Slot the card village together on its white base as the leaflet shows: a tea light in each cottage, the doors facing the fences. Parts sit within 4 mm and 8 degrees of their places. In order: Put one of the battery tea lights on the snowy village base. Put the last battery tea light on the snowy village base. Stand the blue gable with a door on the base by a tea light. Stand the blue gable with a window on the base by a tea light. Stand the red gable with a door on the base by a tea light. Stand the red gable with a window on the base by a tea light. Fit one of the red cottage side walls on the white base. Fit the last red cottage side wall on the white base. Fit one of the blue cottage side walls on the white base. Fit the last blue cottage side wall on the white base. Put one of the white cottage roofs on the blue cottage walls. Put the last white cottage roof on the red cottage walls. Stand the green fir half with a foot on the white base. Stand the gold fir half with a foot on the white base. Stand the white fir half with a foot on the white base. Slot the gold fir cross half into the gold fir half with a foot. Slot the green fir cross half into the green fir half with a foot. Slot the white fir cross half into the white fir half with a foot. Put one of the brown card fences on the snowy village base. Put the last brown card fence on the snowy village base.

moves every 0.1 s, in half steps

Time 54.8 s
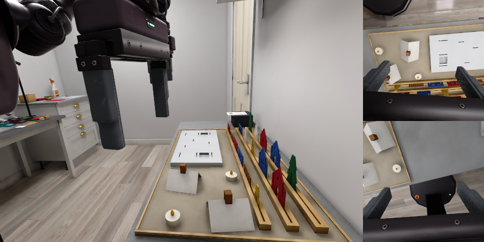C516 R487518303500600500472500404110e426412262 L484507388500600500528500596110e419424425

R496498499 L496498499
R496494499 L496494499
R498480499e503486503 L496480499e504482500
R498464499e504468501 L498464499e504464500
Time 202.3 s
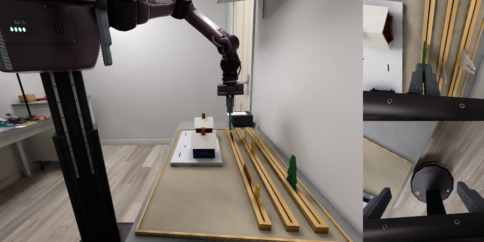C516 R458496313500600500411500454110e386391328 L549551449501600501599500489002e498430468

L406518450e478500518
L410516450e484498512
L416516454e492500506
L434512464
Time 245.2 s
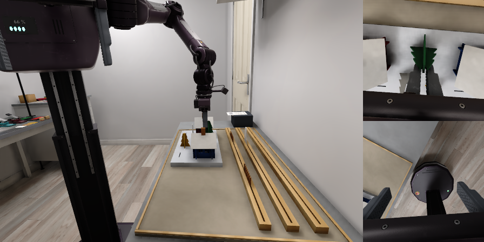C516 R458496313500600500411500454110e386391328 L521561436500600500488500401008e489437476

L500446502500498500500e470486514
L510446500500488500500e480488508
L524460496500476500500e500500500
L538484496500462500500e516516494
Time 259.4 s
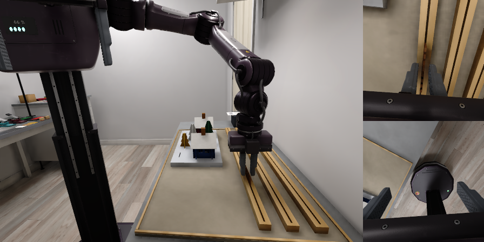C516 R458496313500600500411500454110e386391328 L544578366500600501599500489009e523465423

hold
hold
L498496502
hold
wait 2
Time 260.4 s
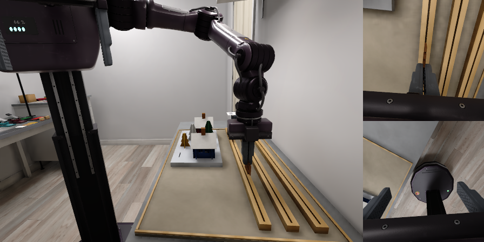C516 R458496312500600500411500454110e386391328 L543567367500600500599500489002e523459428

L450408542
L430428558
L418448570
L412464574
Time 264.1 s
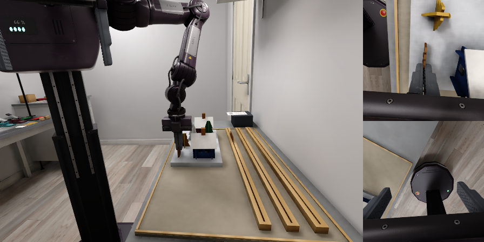C516 R458496313500600500411500454110e386391328 L491575409500600501599500488002e515446451

L498510500
L498508500
hold
L498500502
hold
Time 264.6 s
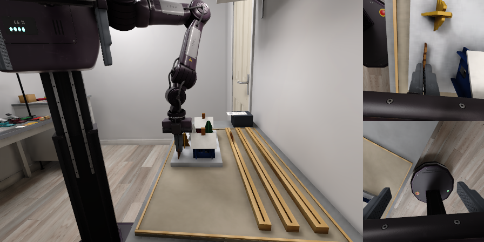C516 R458496313500600500411500454110e386391328 L491577409500600501599500488002e515447450

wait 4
L496498502
hold
hold
L498498502500500500510
L498498502500500500508
hold
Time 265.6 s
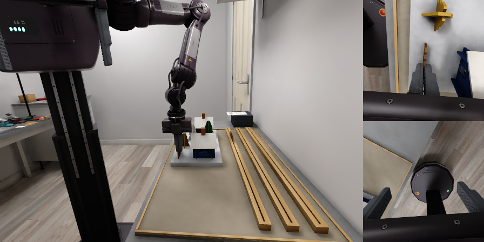C516 R458496313500600500411500454110e386391328 L491577409500600500599500488002e515447451

hold
hold
hold
hold
hold
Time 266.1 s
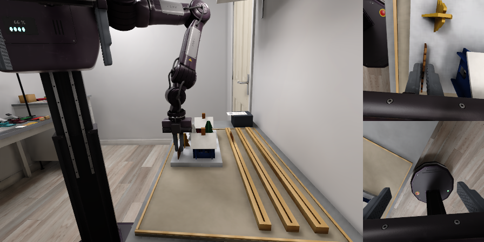C516 R458496313500600500411500454110e386391328 L491577410500600500599500488009e515447451

L498472500500500500513
L498444500
L506420506e458448554
L522408514e440438566
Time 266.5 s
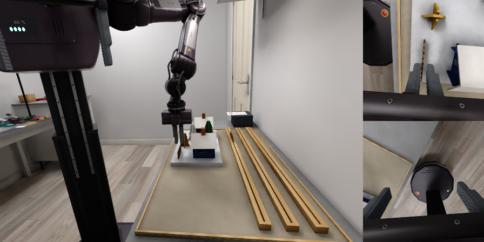C516 R458496312500600500411500454110e386391328 L492566410500600500599500488014e510439458

L546420530e434438560
L570442544500500500500e438448546
L588464550e454464528
L596482554e472478516
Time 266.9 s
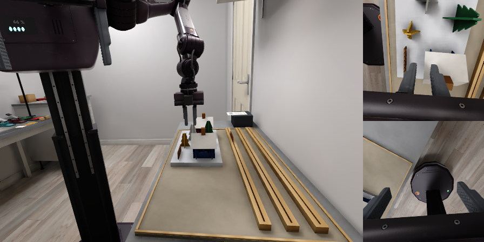C516 R458496313500600500411500454110e387391328 L507552418500600500599500488022e496428468

L596494554e488490506
L596500554e502500498
L596504554e512506494
L594508554e520514490
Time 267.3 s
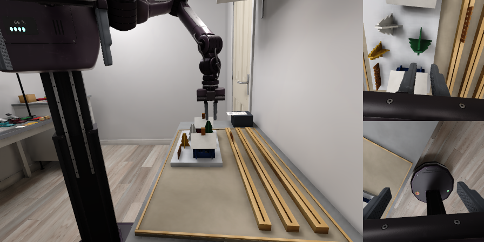C516 R458496313500600500411500454110e386391328 L529552430500600500599500488022e496427469

L590520554
L586534550
L572556540
L554570532
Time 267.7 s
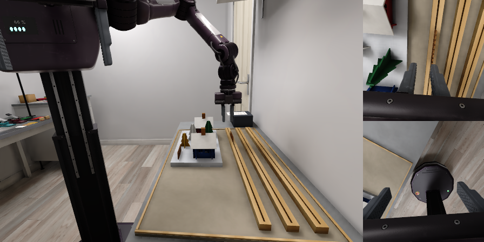C516 R458496313500600500411500454110e386391328 L548561441499600500599501488022e504433463

L528564518
L508548506
L498524502
L494506502
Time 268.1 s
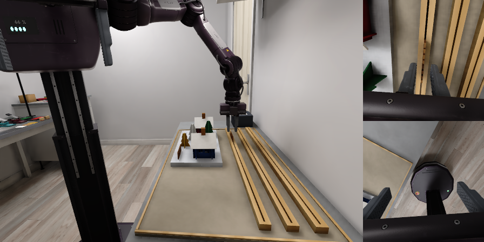C516 R458496313500600500411500454110e386391328 L552572444499600500599501488022e510440458

hold
L498498500
L498500500
L498508500
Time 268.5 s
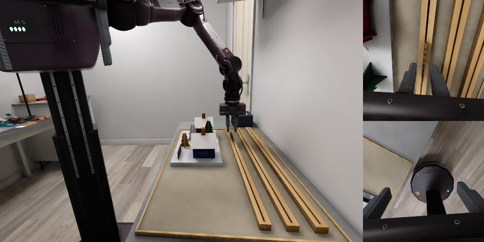C516 R458496313500600500411500454110e386391328 L552572444500600500599500488022e510440458

L498518502
L498520500
L498518500
L498514502
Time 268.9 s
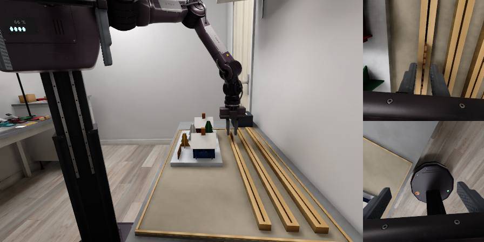C516 R458496313500600500411500454110e386391328 L552577444500600500599500488022e512443455

L498508502
hold
L498500500
L498498500500500498478
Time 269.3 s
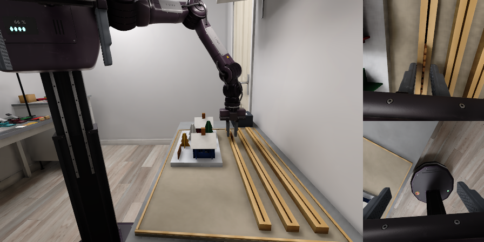C516 R458496313500600500411500454110e386391328 L552578444500600500599500488022e513444454

hold
hold
hold
hold
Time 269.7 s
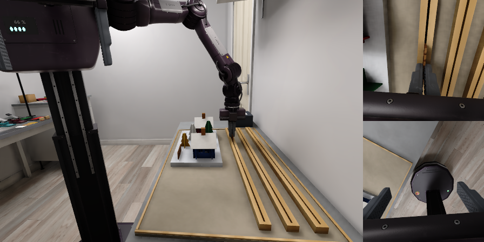C516 R458496313500600500411500454110e386391328 L552578444501600500599500488002e513443455

hold
hold
hold
L498470500
L496440500
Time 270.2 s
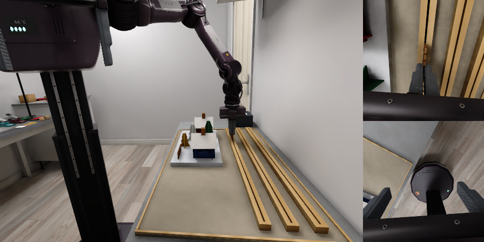C516 R458496313500600500411500454110e386391328 L552574444500600500599500488002e511442456

L496412502
L490394506e452452544
L468396516e442450546
L442410526
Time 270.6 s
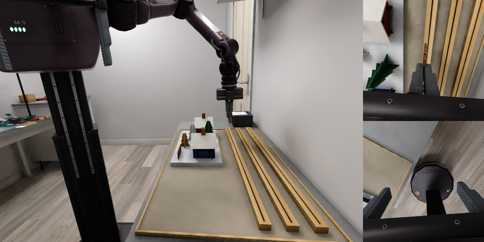C516 R458496313500600500411500454110e386391328 L548552446501600500599499488002e500430466

L418434538
L402456546
L396474548
L392488548
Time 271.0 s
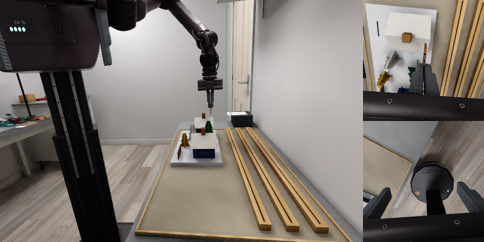C516 R458496313500600500411500454110e386391328 L527544456501600500599499488002e483417473

L392502548e446460504
L396514548e482452480
L404534544e524466468
L418556538e554502472
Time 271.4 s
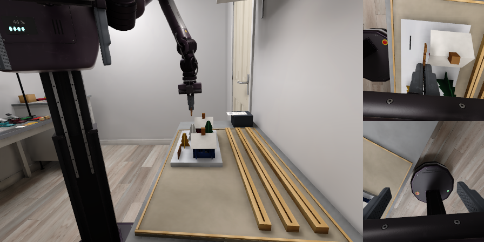C516 R458496312500600500411500454110e387391328 L505550465500600500599500488002e478408470

L446582524e580544482
L474594514e582576494
L490580506e556574502
L496556502500500500500
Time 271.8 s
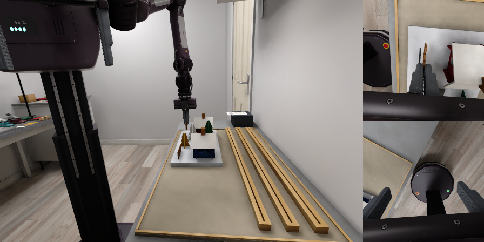C516 R459497313500600500411500454110e387391328 L500568468500600500599500488002e493421468

L496526500
hold
hold
hold
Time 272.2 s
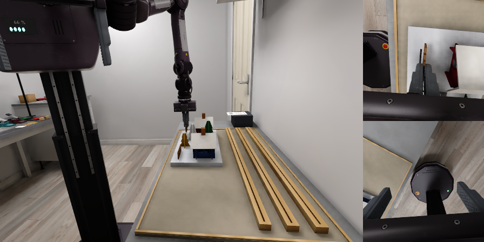C516 R458496312500600500411500454110e386391328 L499570468500600500599500488002e495425468

hold
L496504502
L490506502
L490506502
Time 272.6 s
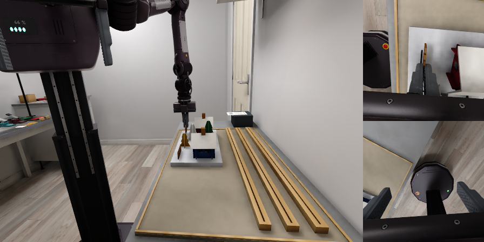C516 R458496313500600500411500454110e386391328 L498571468500600500599500488002e496426468

L490506502
L492506502
L496508500
L498510500
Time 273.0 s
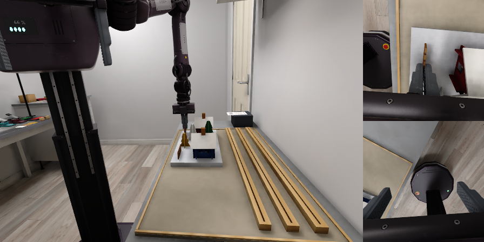C516 R458496313500600500411500454110e386391328 L498573468500600500599500488002e497427468

L500510502
L498508502
L496508500
L498510500
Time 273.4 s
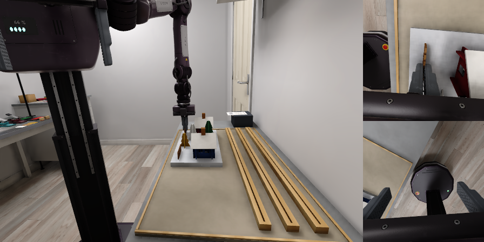C516 R458496313500600500411500454110e386391328 L498576468500600500599500488002e498430468

L498508500e516512490
L498504502
L498502502
hold
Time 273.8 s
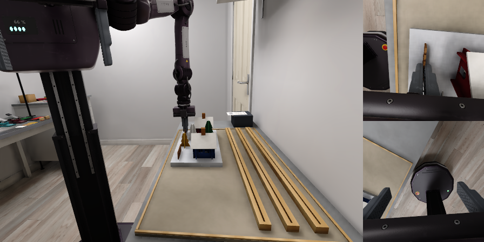C516 R458496313500600500411500454110e387391328 L498577468500600500599500488002e500431466

hold
L498498500500500500510
L498498500500500500508
hold
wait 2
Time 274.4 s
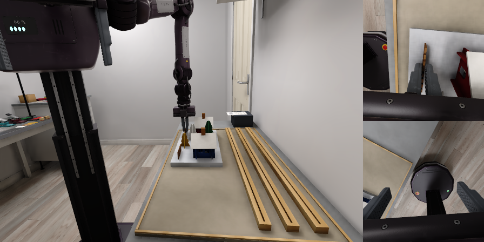C516 R458496313500600500411500454110e387391328 L498577468500600500599500488012e500431466

hold
hold
hold
L496472500500500500540
L496442500500500500540
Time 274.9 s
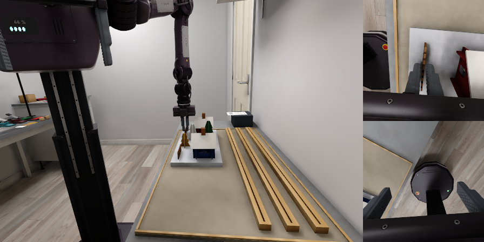C516 R458496313500600500411500454110e386391328 L498574468500600500599500488009e499429467

L498416502500500498540
L502400496500500498540
L518398480500500500540
L536406462498500500540e472420458
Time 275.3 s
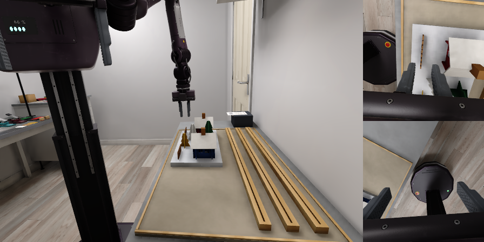C516 R458496313500600500411500454110e387391328 L500554466501600501599499488034e488409465

L550422450e486438454
L556436444e488458466
L546452452500498502500e488474480
L530468468
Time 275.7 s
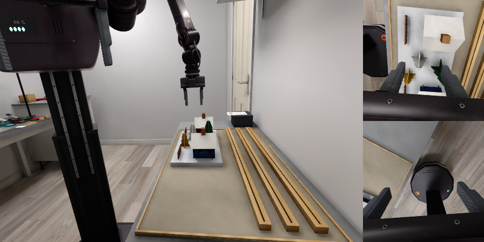C516 R458497312500600500411500454110e387391328 L511539455500600500599500489059e484398457

L514484486
L502494498
L498498500
hold
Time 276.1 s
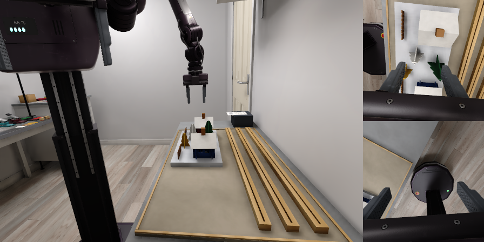C516 R458496313500600500411500454110e386391328 L513537453500600500599500489059e484397456

hold
hold
hold
hold
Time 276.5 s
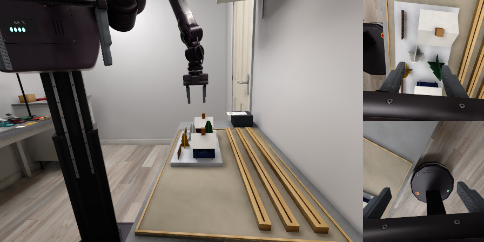C516 R458496313500600500411500454110e386391328 L513537453500600500599500489059e484397456

hold
hold
hold
hold
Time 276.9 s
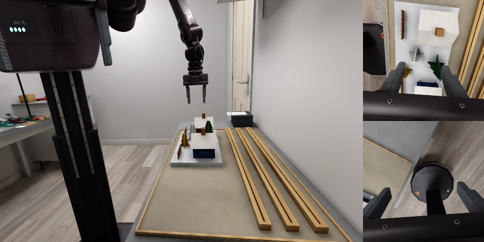C516 R458496313500600500411500454110e386391328 L513537453500600500599500489059e484397456

done
